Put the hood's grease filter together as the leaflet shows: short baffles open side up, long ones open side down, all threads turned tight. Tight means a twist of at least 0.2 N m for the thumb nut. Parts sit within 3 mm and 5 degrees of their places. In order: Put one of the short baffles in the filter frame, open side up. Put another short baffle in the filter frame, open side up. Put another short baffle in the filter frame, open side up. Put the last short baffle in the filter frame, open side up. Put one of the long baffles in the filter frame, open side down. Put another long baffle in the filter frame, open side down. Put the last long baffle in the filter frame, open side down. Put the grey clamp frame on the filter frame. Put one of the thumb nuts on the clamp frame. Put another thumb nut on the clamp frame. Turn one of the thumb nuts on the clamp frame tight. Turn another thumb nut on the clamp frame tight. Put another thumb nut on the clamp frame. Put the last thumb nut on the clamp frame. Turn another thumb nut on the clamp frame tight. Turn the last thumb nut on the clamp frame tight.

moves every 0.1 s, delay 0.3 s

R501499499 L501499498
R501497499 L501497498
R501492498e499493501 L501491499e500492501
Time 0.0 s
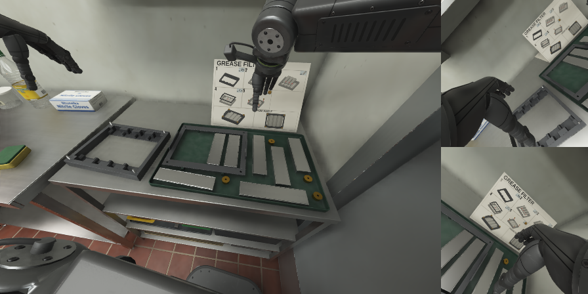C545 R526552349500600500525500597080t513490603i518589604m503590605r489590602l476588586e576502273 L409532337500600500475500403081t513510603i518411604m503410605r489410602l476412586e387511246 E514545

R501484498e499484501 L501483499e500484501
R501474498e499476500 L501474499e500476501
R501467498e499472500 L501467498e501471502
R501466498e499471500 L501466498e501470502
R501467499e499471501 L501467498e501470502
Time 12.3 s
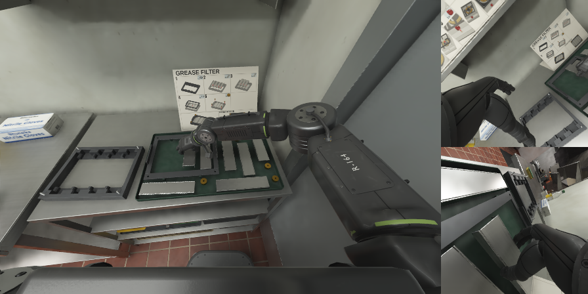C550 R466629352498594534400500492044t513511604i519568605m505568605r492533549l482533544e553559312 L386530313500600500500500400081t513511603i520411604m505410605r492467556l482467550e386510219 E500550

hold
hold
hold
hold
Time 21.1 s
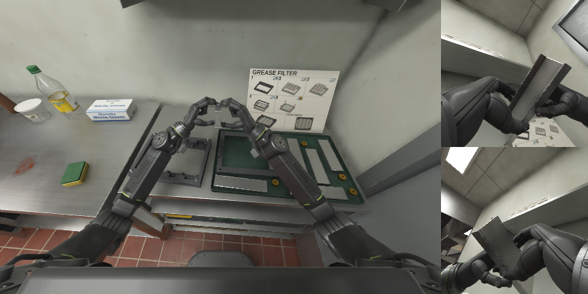C551 R501577348406514532500409543044t514510604i519568606m505567605r491536547l481535543e581616268 L496581355594515531499591458045t513490605i520432606m505432605r492466553l482467549e423617270 E500550

R500499499t501500500i500501500m500501500 Lr500500498l500500498
Rt500499500i500502500
Rt500499500i500502500m500502500 Lr500500498l500499498
Rt500498500i500503500m500503500
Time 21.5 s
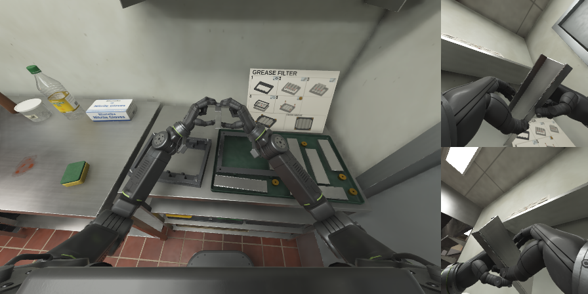C551 R501577348406514532501410543046t513509605i519568605m505568606r491536547l481535543e581616268 L496581355594515531499591458045t513490604i520433605m505433605r492466551l482467546e423617270 E500550

Rt500495500i500506500m500506500r500499501l500500501
Rt500493500m500506500r501498503 Lr500499498l500499498
Rt499496500r500499505l501498504
Rt499499500l500499503
R501499499r500500502l501499505
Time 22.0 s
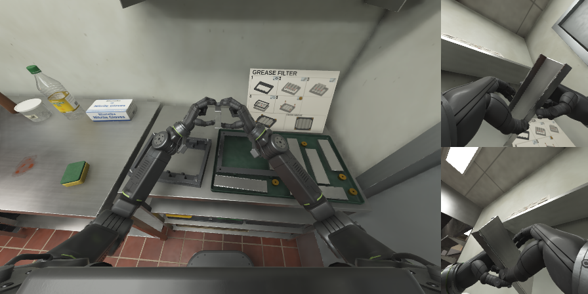C551 R501577348406514532500409542053t514506605i519572606m505571606r491536547l481535543e581616268 L496581355594515531499591458045t513490604i520433605m505433605r492466549l482466544e423617270 E500550

R506499499r500500502 Lm500512497r499499500
R513499498501500499500i501500500l501499503 L499499499
R524501498501500498500r500500502l500500501 L495500499500500501500
R534503497502499495500t500502500i500499500m500499500r500500503l500500501 L490501498501501503500
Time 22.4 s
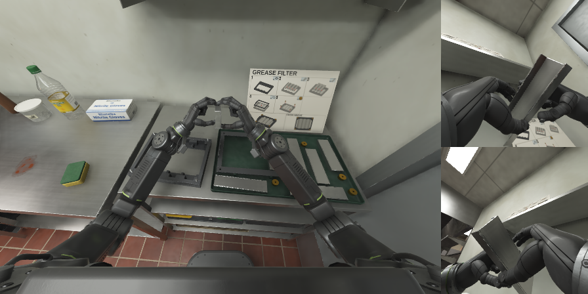C551 R501577348406514532500409542060t513502605i519575605m505575606r491534552l482534547e581616268 L496581355594515531499591458045t513490604i520433605m505433605r492466547l482465543e423617270 E500550

R546509496504498489500t500506500i500498500m500497499r500500502 L483505498503503508500
R554514494507497481500t500501500i500499500m500499500e546476489 L479510497507506514500e475485506
R561521492510495473500e553467489 L478517497512509522500e469478511
R564525491512494468500i500501500e554462489 L480523497515511529500
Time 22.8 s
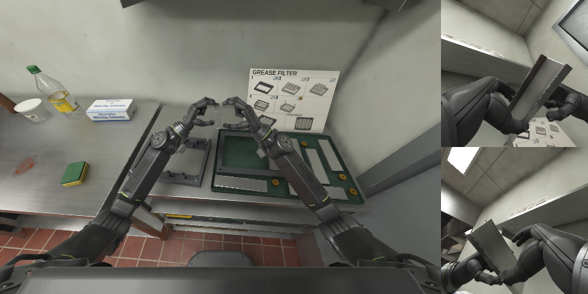C551 R507578348406516532499409542060t513503605i520575605m505575606r492534554l482533549e585615266 L495581355594516531498591458045t513490604i520433605m505433605r491465547l482465543e422617270 E500550

R564526490512494466500e549461488 L482526496517512533500
R562526490511494466500e543461488 L484527496517513535500
R563528490510495466500e538461487 L484527495516512535500
R566530489510495465500e534461487 L484528495515510536500
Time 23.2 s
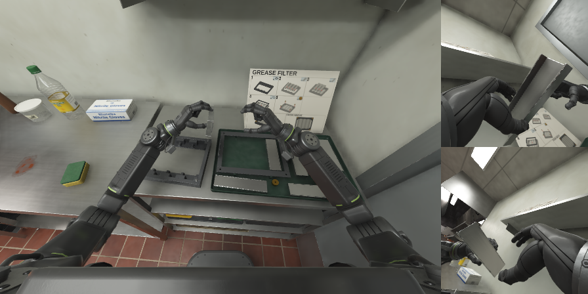C551 R524584346411535530475409533057t513504605i520574605m505574605r492534555l482533550e600607262 L489586355591531527478592469045t513490604i520433605m505433605r491465548l482465543e413612272 E500550

R569531489509495464500e531461486 L484528495515509536500
R571532488508495463500e528461486 L485528495515508536500
R571533488507495463500e524463487 L485528495514508536500
R571533488506496464500e520465487 L486529495513507536500
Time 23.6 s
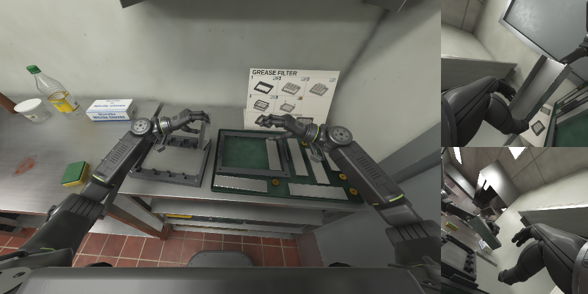C551 R544594344427561532442421521058t513504605i520575605m505574605r492534555l482533550e612595257 L484596353577559524442581490045t513490604i520433605m505433605r491465548l482465543e405602277 E500550

R568533489504496467500e516469488 L486530494513505537500
R567532489502498469500 L486530494512504537500
R566532489500498470500 L486532494512503536500
R567533489499499471500 L486533495511502533500
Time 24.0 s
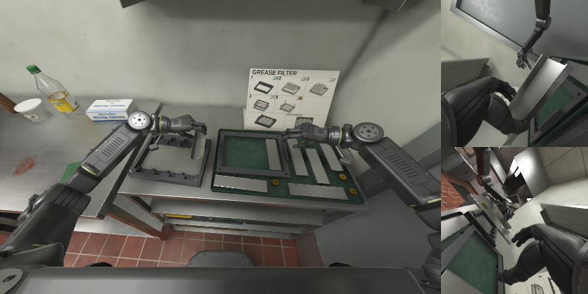C551 R567605340454582535416447511058t513504605i520575605m505574605r492534555l482533550e621584252 L478606352552580529415553507045t513490604i520433605m505433605r491465548l482465543e399594280 E500550

R563534489499499473500 L489533495508501526500
R556534491499500476500 L493532496505501517500
R540533493499500482500 L496526498
R525530495500500488500 L498519498
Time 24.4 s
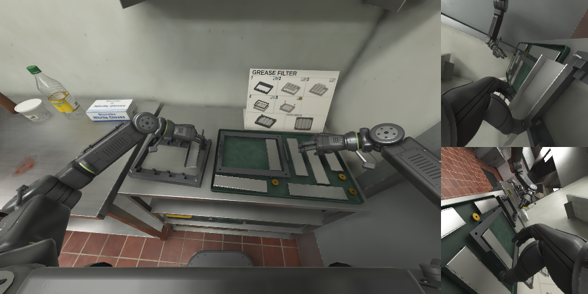C550 R589615337481592535403477509058t513504605i520575605m505574605r492534555l482533550e624576249 L473617351520590539402516515045t513490604i520433605m505433605r491465548l482465543e396588282 E500550

R511525497500500494500 L499511499
R504518497
R500511498
hold
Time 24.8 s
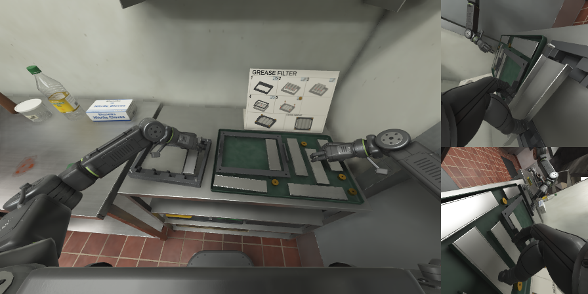C550 R603625335499594534400496509058t513504605i520575605m505574605r492534555l482533550e625574248 L471625351507590543401501516045t513490604i520433605m505433605r491465548l482465543e397589282 E500550

hold
hold
hold
hold
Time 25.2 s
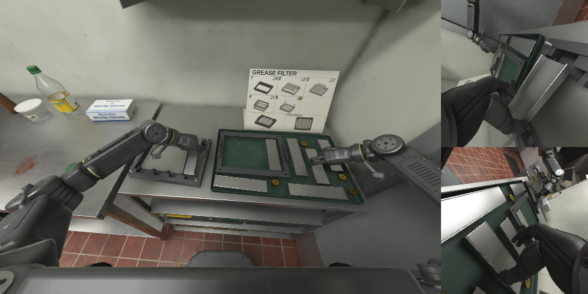C551 R605631335503594534400500509058t513504605i520575605m505574605r492534555l482533550e624576248 L471627351507590543401500516045t513490604i520433605m505433605r491465548l482465543e397589282 E500550

hold
hold
R498499499
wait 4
R500503498 L500499499498502502500
R501507498 L501500500497503503500
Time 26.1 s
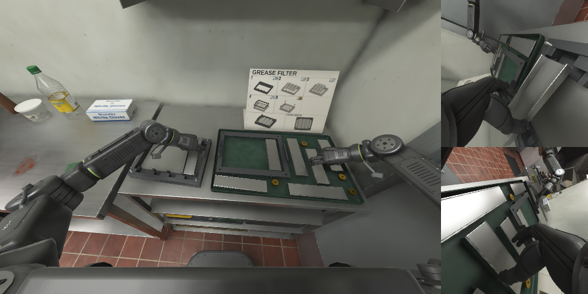C551 R605631335503594534400500509058t513504605i520575605m505574605r492534555l482533550e624576248 L471627351507590543401500516045t513490604i520433605m505433605r491465548l482465543e397589282 E500550

R501509499 L501502500497503503500
R501510499 L500504500t500476495r500499499
R500510499 L499508499
R500511498 L499510498
R500512498 L499511498
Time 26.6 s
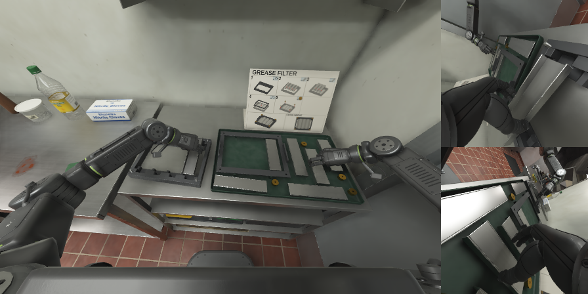C550 R605633335503594534400500509058t513504605i520575605m505574605r492534555l482533550e624577248 L471628351506591541402498518045t513490604i520433605m505433605r491465548l482465543e398589284 E500550

R499511499t500502500i500498500m500497500 L499509498499500500500
R499507499t500505500i500496500m500495500 L499507497
Ri500495500 L499506497498500500500
Rt500504500i500495500m500495500 L499508497497500500500
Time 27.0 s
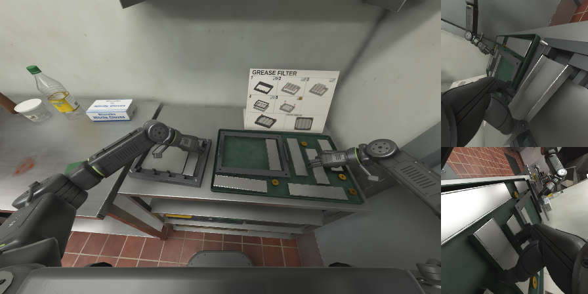C551 R606637335503594534400500509058t513504605i520575605m505574605r492534555l482533550e623579249 L471631351506591540402498519045t512490604i520433605m505433605r491464547l482465543e399590283 E500550

Rt500504500i500495500m501495500 L499510499495501500500
Rt500504500i500495500m501498500 L498511500494501496500
Rt500499500i500498500m500501500 L497510502493501492500
Rt500508500i500497500m500496499r500500499 L496509502493500487500t502476495
